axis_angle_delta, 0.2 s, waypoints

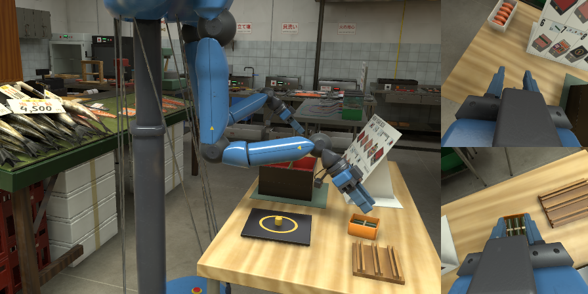R 501 -429 911, 53 -46 -71, -65 -76 0, 42. L 583 267 987, 70 -19 -69, -26 -97 0, 42. Base. Camera -146 -1347 1345, 21 95 -25, 98 -21 2

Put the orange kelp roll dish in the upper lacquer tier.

right position: -0.1 0.1 -0.3
left position: 0.0 0.0 0.0
base: 0.0 0.0 0.0
